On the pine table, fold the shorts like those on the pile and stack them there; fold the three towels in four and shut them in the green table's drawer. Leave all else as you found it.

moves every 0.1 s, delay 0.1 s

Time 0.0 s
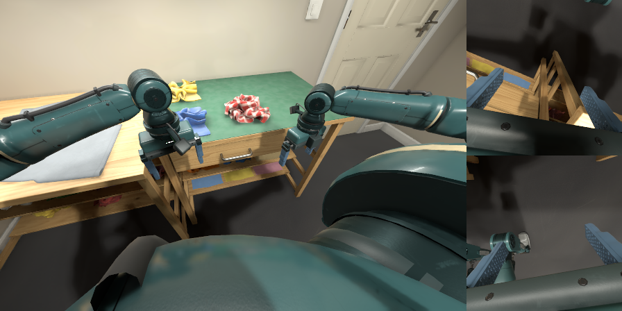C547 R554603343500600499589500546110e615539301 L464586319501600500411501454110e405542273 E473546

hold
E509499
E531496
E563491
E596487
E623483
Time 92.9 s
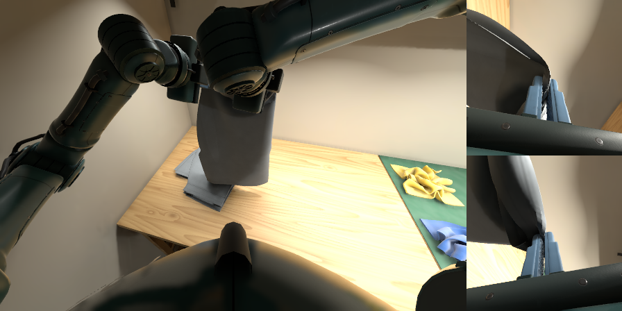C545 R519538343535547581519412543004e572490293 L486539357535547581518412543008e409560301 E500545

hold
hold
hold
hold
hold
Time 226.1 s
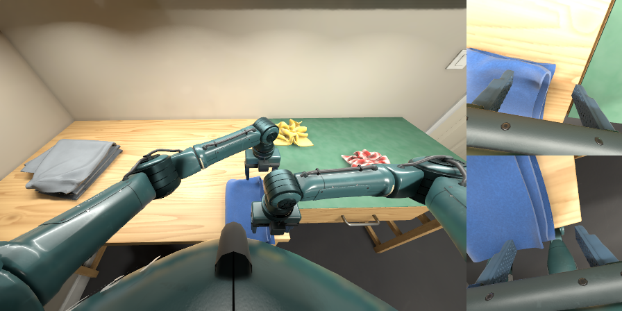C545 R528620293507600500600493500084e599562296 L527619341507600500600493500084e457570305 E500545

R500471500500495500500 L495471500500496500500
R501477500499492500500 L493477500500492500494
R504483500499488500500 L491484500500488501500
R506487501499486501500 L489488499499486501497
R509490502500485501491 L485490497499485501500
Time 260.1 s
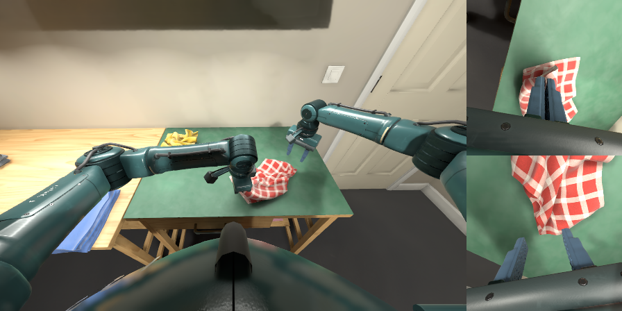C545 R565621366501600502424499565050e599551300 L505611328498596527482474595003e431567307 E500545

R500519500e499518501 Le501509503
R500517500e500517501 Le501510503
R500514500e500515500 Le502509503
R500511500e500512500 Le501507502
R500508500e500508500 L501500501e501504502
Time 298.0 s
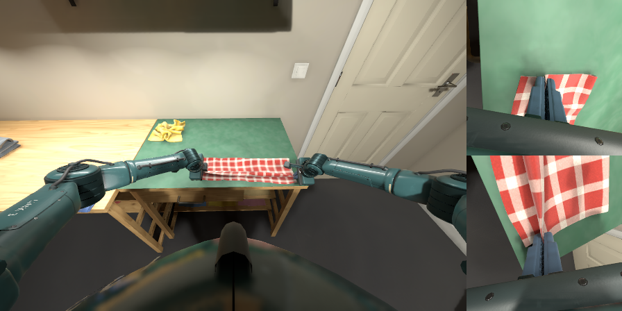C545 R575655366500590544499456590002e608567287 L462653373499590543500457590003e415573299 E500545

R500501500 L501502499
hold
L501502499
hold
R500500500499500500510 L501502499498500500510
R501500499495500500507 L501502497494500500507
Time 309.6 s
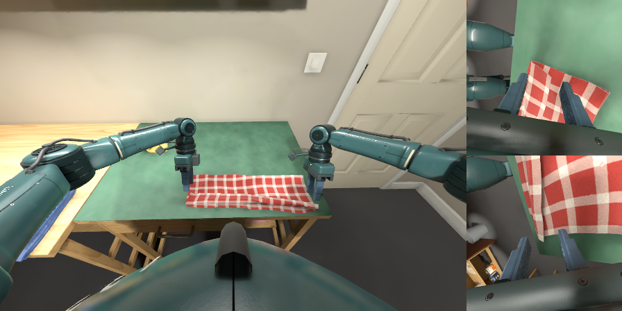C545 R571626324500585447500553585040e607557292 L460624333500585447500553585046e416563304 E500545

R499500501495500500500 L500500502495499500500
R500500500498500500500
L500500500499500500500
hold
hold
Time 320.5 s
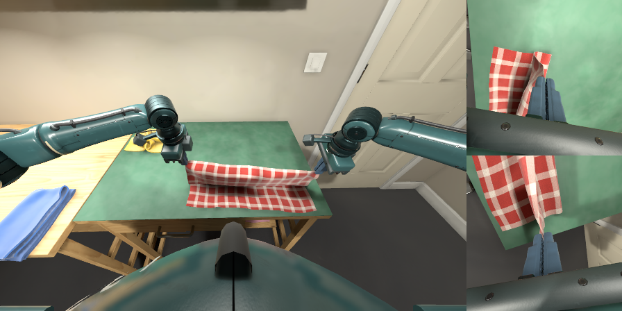C545 R571604336500598520500480598002e625545273 L459599344500598520500480598001e394549295 E500545

R500490517505500500500 L498489520505500500500
R501491518506500500500 L498491522505500500500e504493504
R500493519506500500500 L499494523505500500500
R500495520505500500500 L500497523505500500500
R500496521506500500500 L499499523506500500500
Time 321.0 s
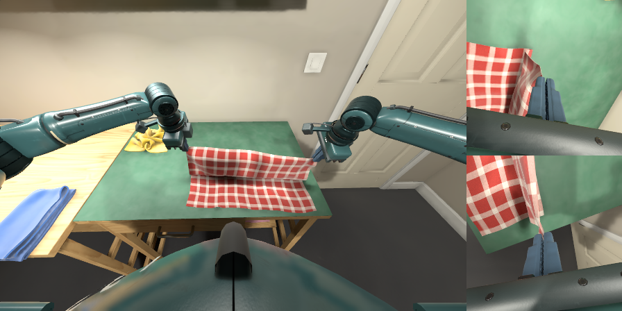C545 R571599346500596529500471596002e623544276 L459595356500596529500471596001e397547297 E500545

R500497521506500500500 L499500523506500500500
R500498520506500500500 L500500522506500501500
R501499516 L500500517505500500500
R500499509503500500500 L499501510503500500500
R500499504 L499500505
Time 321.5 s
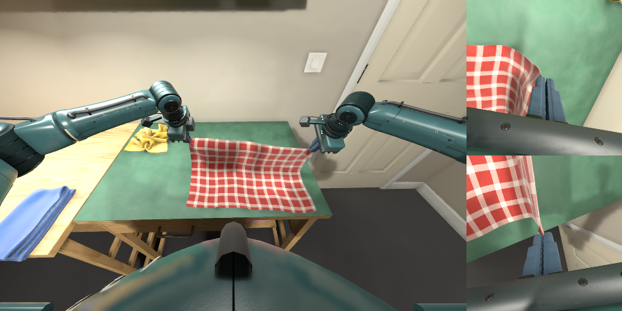C545 R571598355500593537500463593002e621545279 L458595366500593537500463593001e399547299 E500545

hold
hold
hold
hold
hold
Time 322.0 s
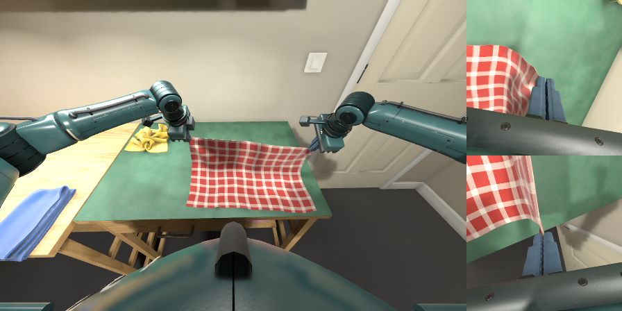C545 R571598356500593538500462593002e621545279 L458595367500593538500462593001e400547299 E500545

hold
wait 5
R500503498501500500500 L500504498502500500500
R499506496503500500500e504500494 L501507495504500500500
R499508493505500500500e506500491 L501510490505500500500
R500508490506500500500 L501511485506500500500
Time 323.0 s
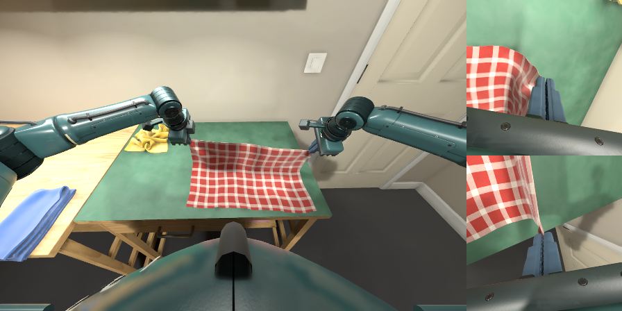C545 R571601354500591542500458591002e623546277 L459598364500591542500458591001e397549297 E500545

R500508488506500500500 L501510482506500500500
R500507487504500500500 L501508481504500500500
R500508486503500500500 L501508481503500500500
R500509485503500500500 L500508481503500500500
R500509485503500500500 L501509481503500500500
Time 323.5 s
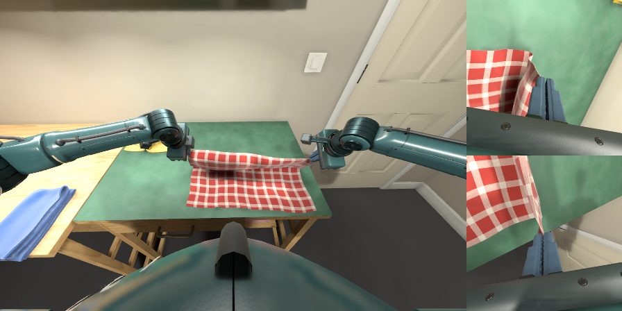C545 R571605346500587549500451587002e627547270 L459603354500587550500450587001e392552292 E500545

R500509485503500500500 L501510482503500500500e494502494
R500510485503500500500 L501511483502500500500
R500511484502500500500 L500511483502500500500
R501511484502500500500 L500512482502500500500
R501512484502500500500 L500512483502500500500
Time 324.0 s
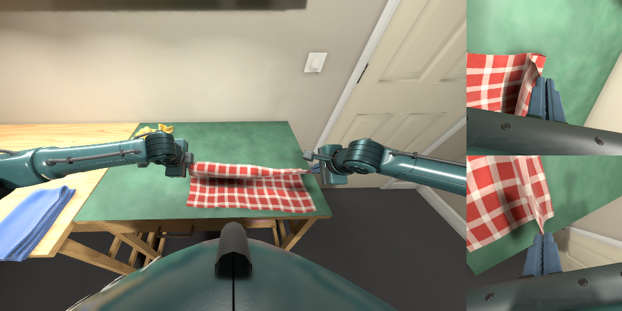C545 R571611338500585553500447585002e629548263 L459609344500584554500446584001e389555288 E500545

R500512484502500500500 L500513484502500500500
R500512484502500500500 L500513484502500500500
R501512485502500500500 L500512483502500500500
R501512485502499500500 L500513483502500500500
R500513485502500500500 L500513484502500500500
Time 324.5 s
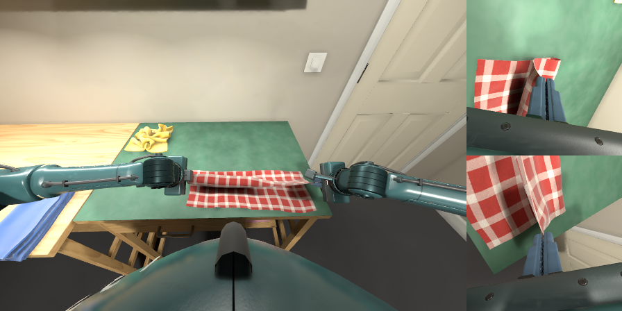C545 R571617329500583556500444583002e631550258 L459616335500582557500443582001e387560285 E500545

R500513485502500500500 L500513484502500500500
R500513485502500500500 L500514484502500500500
R501514485502500499500 L500514484
R500515486502500499500 L500515485502500500500
R500515487 L500515486
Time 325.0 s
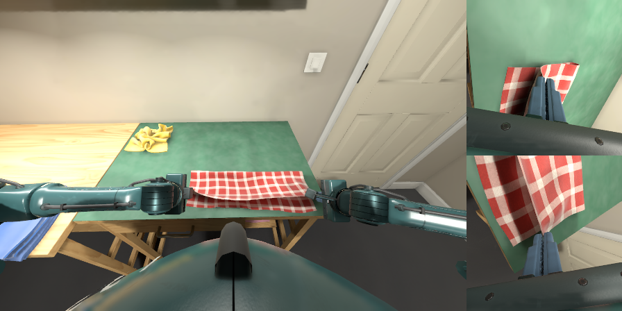C545 R571625321501580560500440580002e632552254 L459624326500580560499440580001e386565281 E500545

R500515487501500500500 L500517487501501500500
R500516488501500500500 L500516489
R500513491501500500500 L500513491501500500500
R500508495 L500508494
R500503498 L500503498
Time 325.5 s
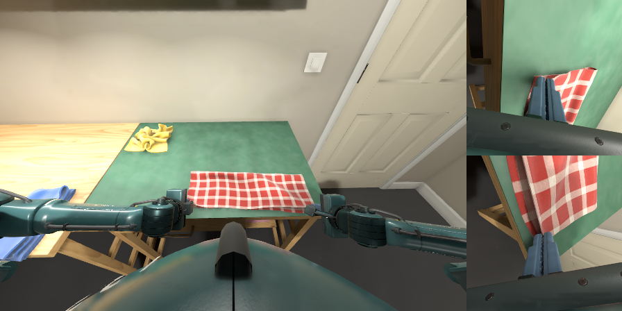C545 R571632315501579561500439579002e632554253 L459631321500579562500438579001e386569278 E500545

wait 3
L500500500
R500500500499500500510 L500500500499500500510
R501501499493500500507 L500501499493500500507e501493506
R501501498486500500508 L500501498486500501509
R500500498483500500500e499493511 L500501497483500500500
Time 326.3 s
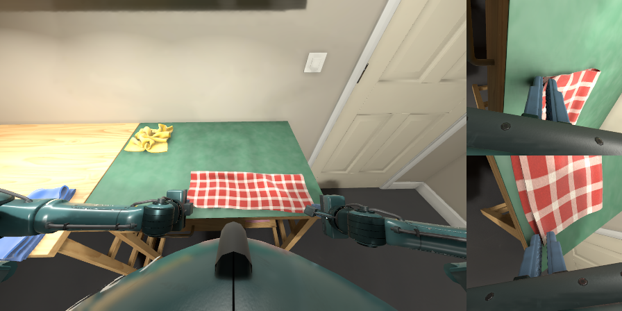C545 R572632315501584555500445584008e632553254 L459631320500583555500445583006e387567281 E500545

R499500497483500500509 L500501497482499500510
R499500496483500500500 L499500497482499500500
R500500496483500501505 L500499497483500500505
R500500496487500501500 L500499496488500500500
R500500497493500500506 L500499496493500500506
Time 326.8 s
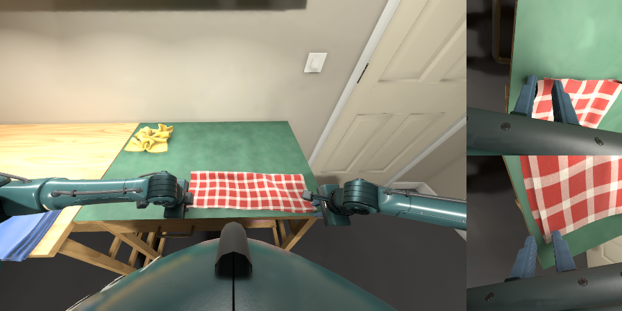C545 R572632313500597526500474597024e630551260 L459631319500597526500474597024e388563285 E500545

R499500497497500500500 L500500496496500500500
R500500496 L500500497
R500498495 L500498496
R500494494 L500494494
R500488495 L500489494
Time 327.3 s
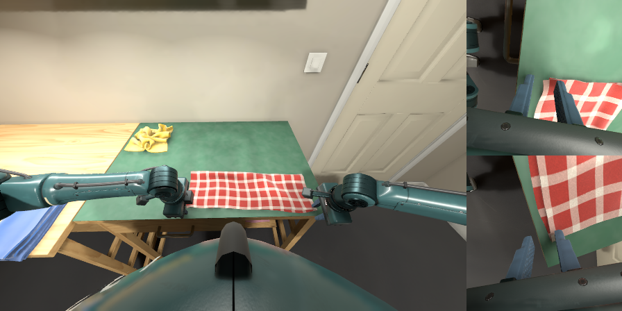C545 R571632310500598521500479598030e630551260 L459631316500598521500479598030e388562284 E500545

R500483495 L500484496
R500479497 L500479498
R500478499 L500477499
R500486500 L500486500
L500496500
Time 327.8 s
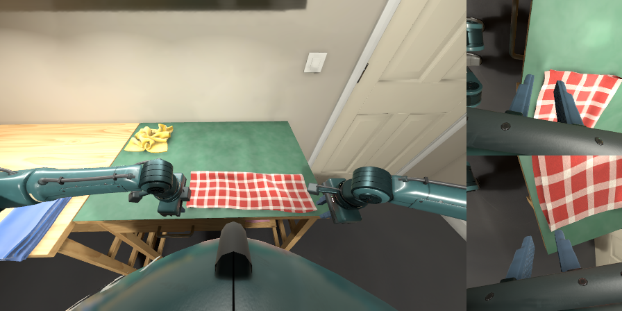C545 R571621309500598521500479598030e632548257 L459621315500598521500479598030e387558285 E500545

hold
hold
R493498501499503500500 L500498504499503500500
R484496501498507500500 L499496510498507500500
R474495502497510501500 L497495515498511501500
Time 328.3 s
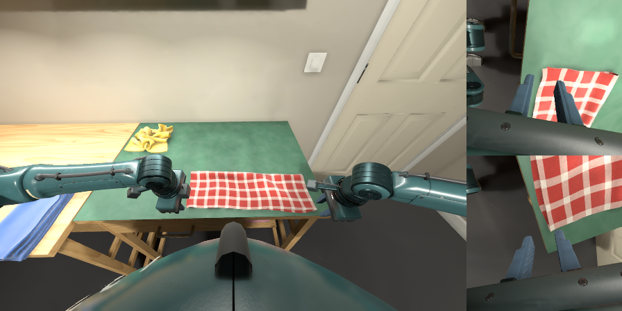C545 R568620309501598520505480598030e630549261 L459620317501598520505480598030e386557285 E500545

R467494503497512502500e484505536 L496494518497514501500
R465493504497514502500e480506538 L497494520496515501500
R465494504496514501500e477508538 L497495520497515502500
R464496503496513501500 L497496518497515502500
R463496503497514502500 L497496517496515501500e505492507
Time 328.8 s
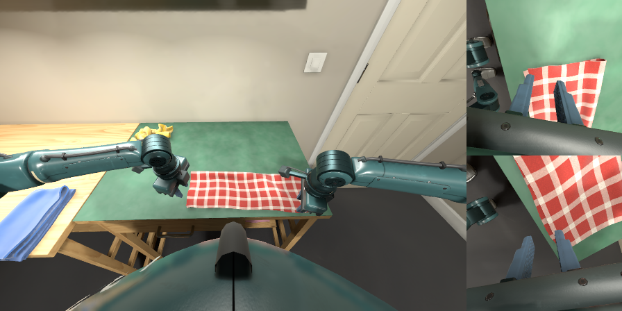C545 R549617311503599513530487595030e619553281 L457617327502599513533487594030e388554288 E500545

R464496503496514502500 L497497517496515501500
R464497503496514502500 L497498517497515502500
R464498503497513502500 L498498516497515502500
R465499503497513502500 L498498515497515501500
R464499504497514502500 L498499514497515501500
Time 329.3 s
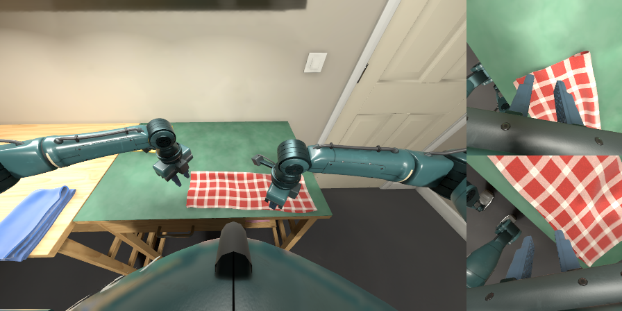C545 R529616313502600506554494584030e602558296 L456615336502600505559494581030e392551292 E500545

R463499503496514502500 L499499513497515502503
R463499503496513502500 L499499513497515502500
R464500504497513501500 L499500513497515501500
R463501504499515500500e465503514 L499501513498515500500
R463501505500516500500 L500502512500514500500
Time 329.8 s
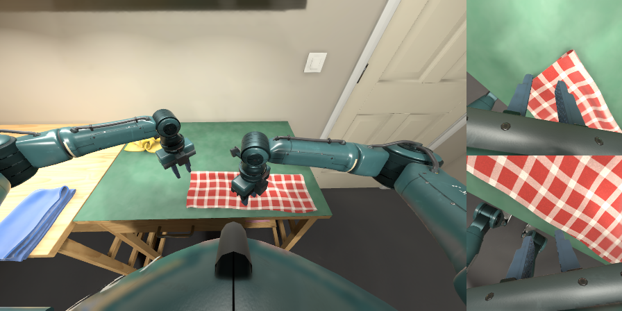C545 R508616315501600499575500566030e582562305 L455615343501600499580500560033e397551296 E500545

R464502505501515500500 L500503512501514499500
R464504504501515499500 L501503512501514499500
R464506505501515499500 L501504511500513499500
R464506505501515500500 L501506510500513499500
R464507505501515500500 L501507510501514499500
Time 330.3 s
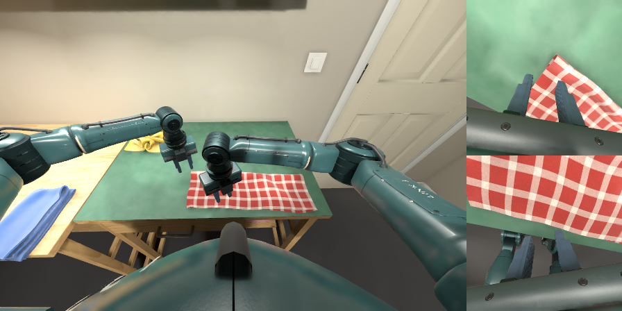C545 R488618317503600500591498541030e561565308 L456618349502600500593498537033e400552298 E500545

R464508504501516499500 L501507510501514499500
R463509504500516499500 L501508509500514499500e506499504
R463510505501515500500 L502509508500514499500e507501504
R463511505501515500500 L502510508501514499500e507503504
R465511505501515500500 L502510507501513499500e506504503
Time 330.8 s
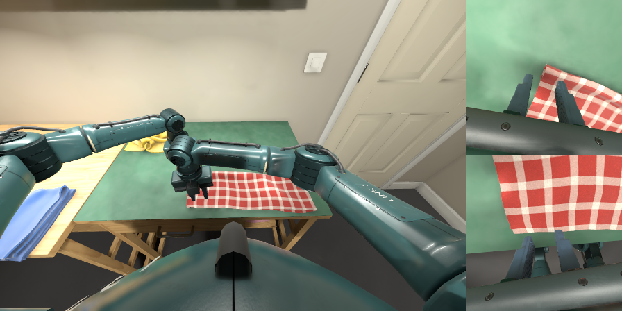C545 R468623320505600500599496512030e539567305 L457622354504600500599496510033e404553300 E500545

R473508504501511500500 L502507505500510499500
R484505502501507500500 L501505503500506499500
R493503501
R498501501
hold
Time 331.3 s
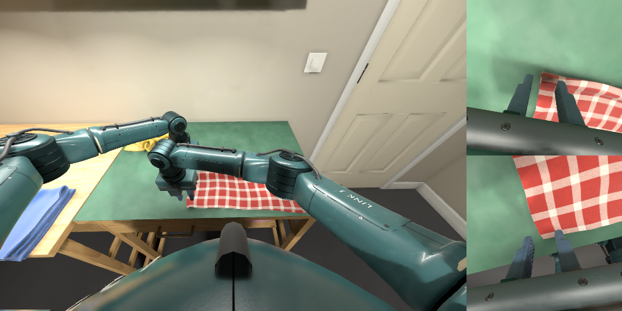C545 R459626321505600500600495500030e529567302 L457625356505600500600495500033e405554301 E500545

hold
R500503500 L501503500
R500506500 L502506500
R500509500500500499500 L503509499
R499512500 L503512498
R499513500500500499500 L503513498501500499500
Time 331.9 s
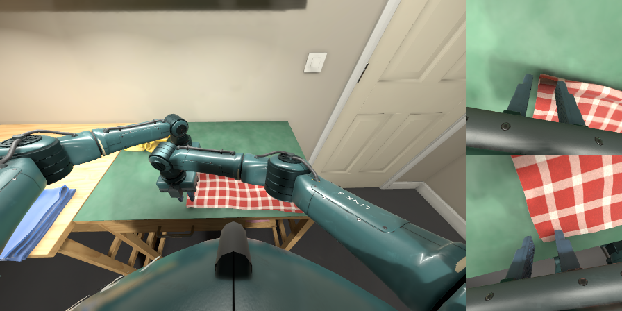C545 R459630321506600500600494500030e528568301 L458628356505600500600495500033e406556301 E500545

R500512500 L503513498
R500509500 L502509499
R500506500 L501506499
R499503500 L499506498
hold
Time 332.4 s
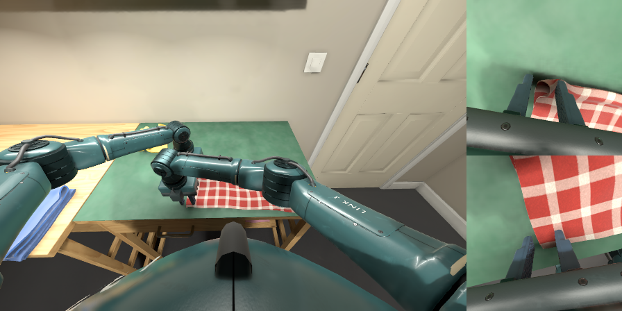C545 R459634321507600500600493500030e527570299 L459633355506600500600494500033e407559301 E500545

L500500500
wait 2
R500501500 L500501500
R501503500 L500503500
R501503500 L500504500
R500503500 L500503500
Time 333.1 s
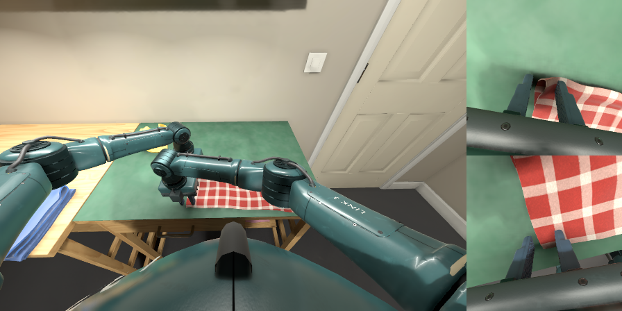C545 R459635321506600500600494500030e527570299 L459634355506600500600494500033e407559301 E500545

R500503500 L501504500
R500503500500500499503
hold
R500504500
hold
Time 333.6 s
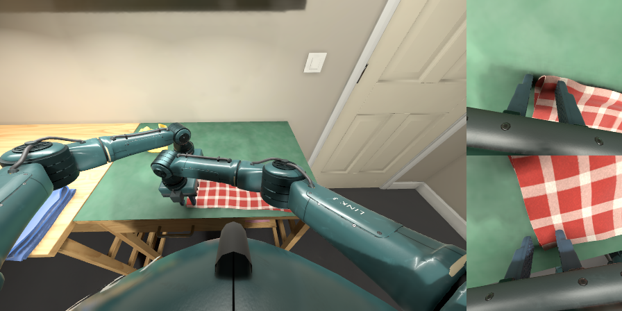C545 R459635321507600500600493500032e526570299 L459634355506600501600494500033e407559301 E500545

hold
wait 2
R500503500500500500494 L501504500500501498493
R501503500500500499500 L502504500500501497500
R502503500499500498487 L504504500500500497491
R502503500499500498500 L505504500500500497500
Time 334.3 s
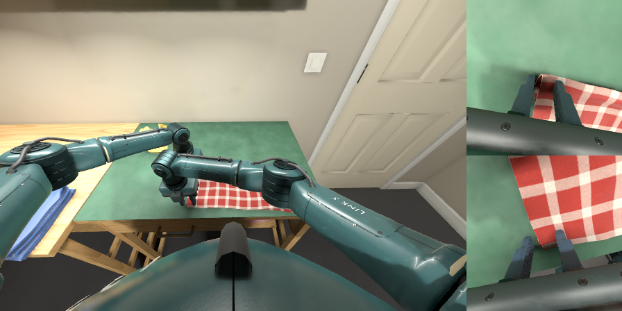C545 R459635321508600500600492500033e526570299 L459634355508600501600492500022e407560301 E500545

R503503500500500497480 L505504499500500496490
R505503500500500495500 L506503499500500495490
R506503501500500494490 L505504499499500495493
R506503501500500494493 L504504499499500495496
R506503501500500495493 L502505499500500496500
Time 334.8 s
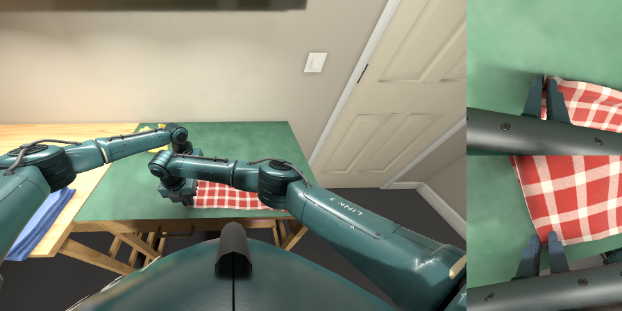C545 R460635321514599500599486500009e523569298 L461634355515599500599485500006e405561300 E500545

L501504499
hold
hold
L501504499
hold
R503503501
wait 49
R503501501 L502503499
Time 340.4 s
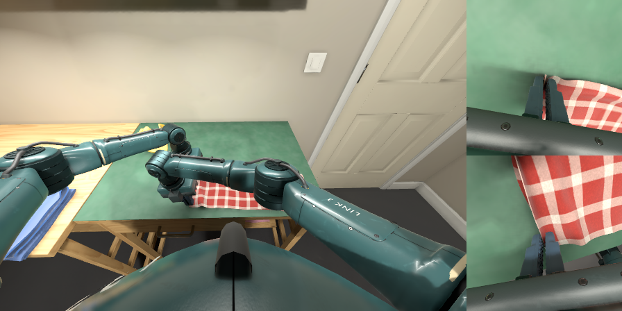C545 R461635321516599500599484500006e522569298 L461634355518598501598482500006e405561299 E500545

R503499501 L502501499
R503497500499500499490 L502498499499500500495
R502495500 L501494499
R502493500500500500500 L501492500
R501493500 L501492501
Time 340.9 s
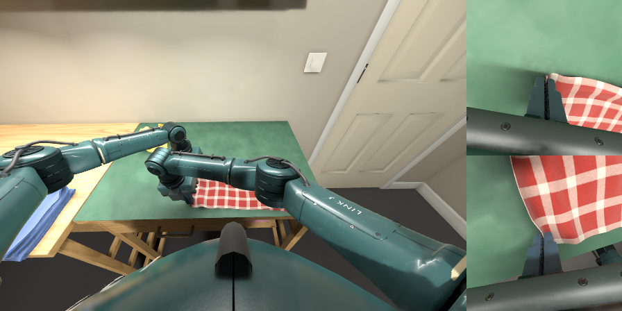C545 R461632321517599500599483500002e523568298 L462631355518598500598482500003e404560299 E500545

R501492500 L501492500
R501492500 L501492500
R501494500 L501494500
R500497500 L500497500
hold
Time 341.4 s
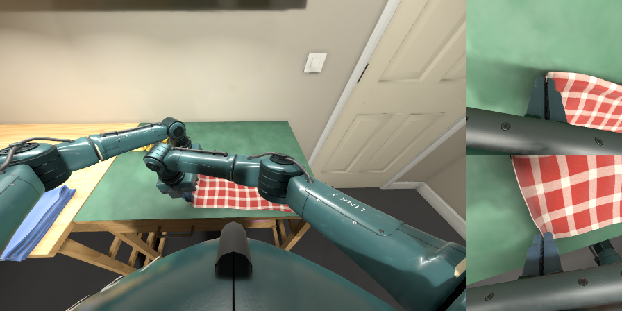C545 R462628321517599500599483500002e524567299 L462628355518598500598482500003e404559299 E500545

hold
R500500500
hold
R501499500 L501499500
R503494500 L503493500
R505488500500500501500 L505487500500500501500
R508481499 L507480500
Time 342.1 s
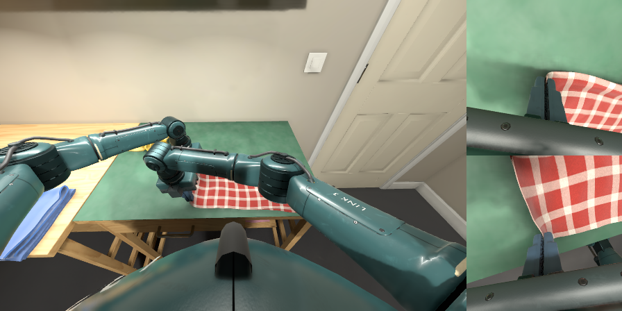C545 R463626321517599500599483500002e526566301 L463626355518598500598482500003e404557300 E500545

R511476499500500501500 L510475500500500502500
R513474499500500502500 L513473500500500503500
R515474499499500502500e521490511 L514474500500501503500
R516475499499501502500e522483512 L516475500500501503500
R517476499500500503500e524485511 L517476499500500503500
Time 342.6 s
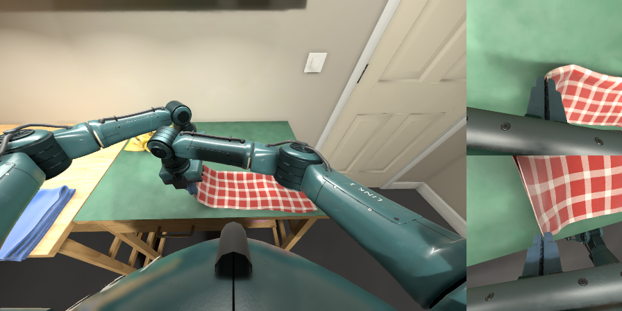C545 R469613321513599500599487500002e537560307 L470612355513599500599487499003e408551303 E500545

R518477499500500503500e524488509 L518477499500500504500
R519478499499500503500e526486508 L519477500500500504500
R520479499499500504500e528482508 L520479500500500504500
R522480499500500504500 L522480499500500504500
R523482499500500504500 L523481499500500504500e524486509
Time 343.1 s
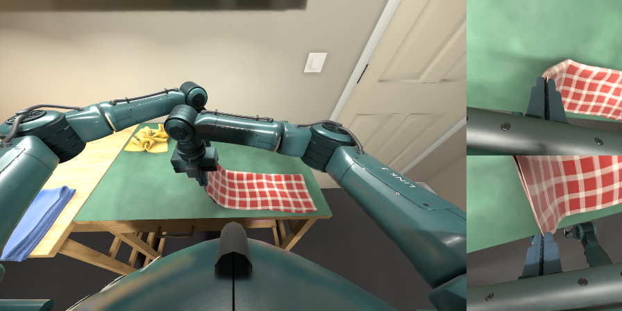C545 R480600320506600500600494500002e553553311 L480599354506600500600494499003e418544308 E500545

R522483499499500504500 L522483500500500504500e523486507
R517488499499500503500 L517488500500500503500
R511493499e513492501 L511493500500500502500
hold
L501499500
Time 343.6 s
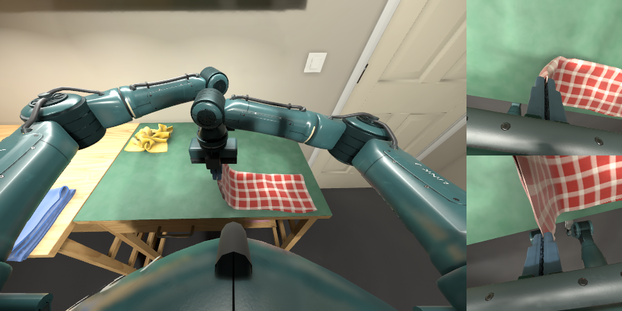C545 R489593320500600500600500500002e563550312 L489592354500600500600500499003e427540311 E500545

R500500500
hold
hold
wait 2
B500497500
B500493500
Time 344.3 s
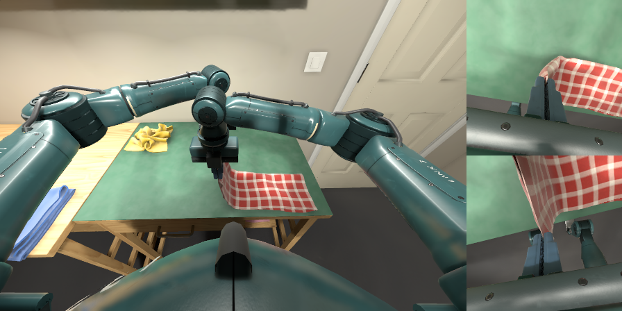C545 R489593320501600500600499500002e563550312 L490592354501600500600499499003e427540311 E500545

B500488500
B500483500
B500479500
B500475500
B500472500
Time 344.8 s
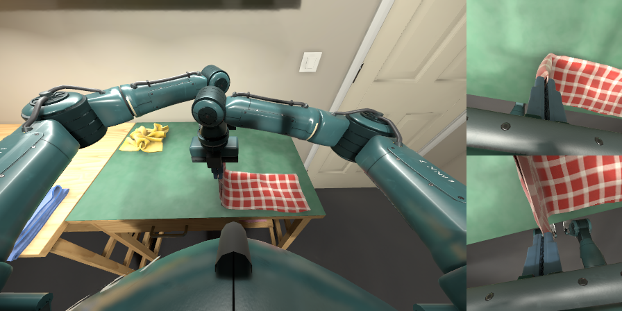C545 R489593320501600500600499500002e565550312 L490592354501600500600499499003e429540311 E500545

B500469499
B500466499
B500465500
B500465500
B500464500
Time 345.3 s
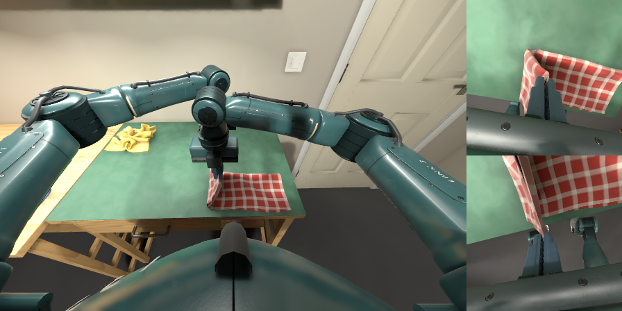C545 R489593320500600500600500500002e565550312 L490592354500600500600500499003e429540311 E500545

B500465500
B500466500
B500468500
B500471500
B500474499
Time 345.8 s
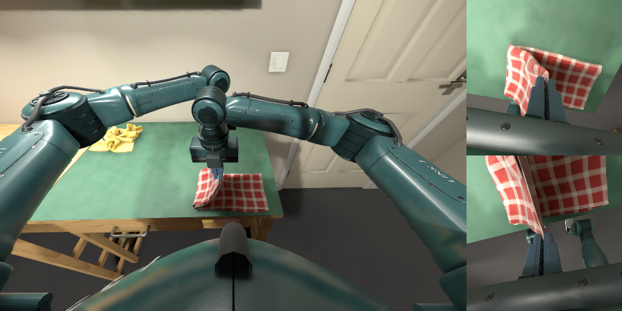C545 R489593320500600500600500500002e564550312 L490592354500600500600500499003e428540311 E500545

B500477499
B500481500
B500486500
B500491500
hold
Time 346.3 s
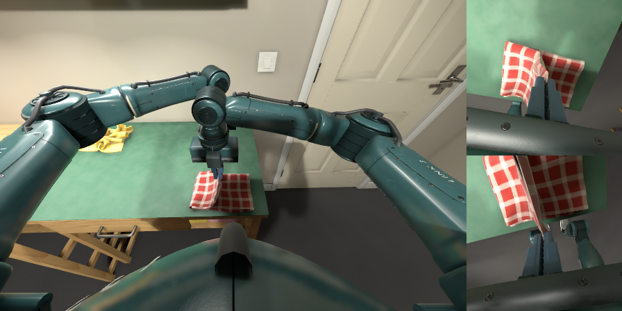C545 R489593320500600500600500500002e563550312 L489592354500600500600500499003e427540311 E500545

hold
hold
hold
hold
R504503499500500501500 L504503500500500501500
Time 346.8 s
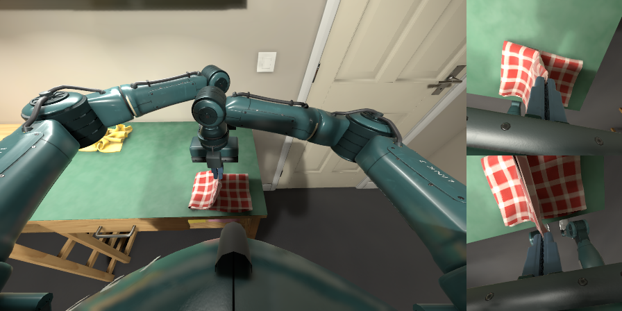C545 R489593320501600500600499500002e563550312 L490592354501600500600499499003e427540311 E500545

R508507499500500502500 L507507499500500503500
R512512499500500504500 L512512499500500504500
R515515498500500505500 L515515499500500505500
R516517498500500506500 L516517498501500506500
R516517498500500506500 L515517498501500506500
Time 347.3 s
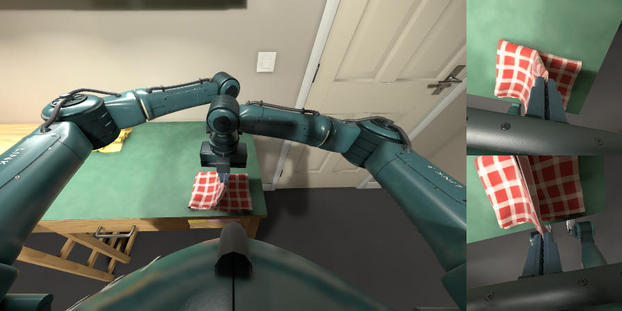C545 R495599319494600500600506500002e574555309 L495598353494600500600506499003e437542312 E500545

R515518498500500505500 L515517499500499505500
R514518499500499505500 L514518500500499505500
R514519499500499505500 L513519499501500505500
R513519499500500505500 L513519499501500505500
R512520498500500505500 L512519499500500505500
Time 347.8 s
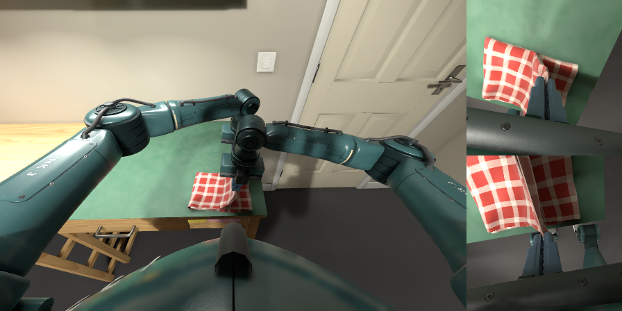C545 R503609318484599500599516501002e587562303 L503608352484599500599516500003e450547312 E500545

R512520499500500505500 L512520500500501505500
R512520499500500505500 L511520500501500505500
R511521499500500505500 L511520500501500505500
R510521499500500505500 L511519500501500504500
R510520499500500504500 L510519500500500504500
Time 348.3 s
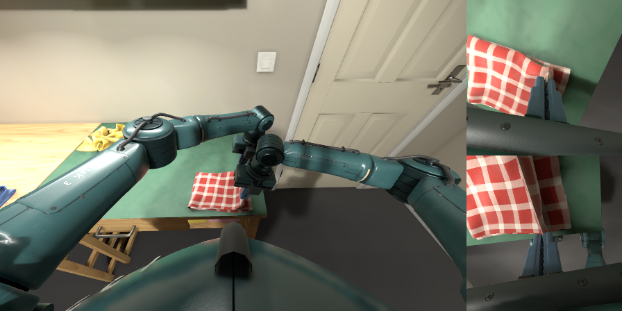C545 R510620318475597500597525500002e597569295 L510619352474597500597526500003e465553308 E500545

R508515499500500503500 L507515500500500503500
R505509500 L505509500501501502500
R502504500 L502504500
hold
hold
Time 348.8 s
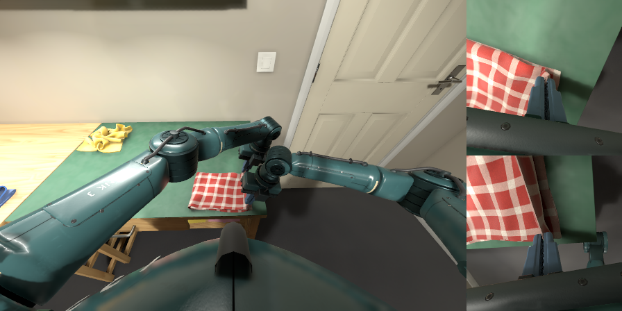C545 R513626318471596500596529500002e599571292 L513625352471596501596529500003e472556305 E500545

hold
R500501500 L501502500
R501504500499500499500 L502504500500499499500
R502506499499500498500e499498502 L503506500500499498500
R502507500500500498500 L503507501499500497500
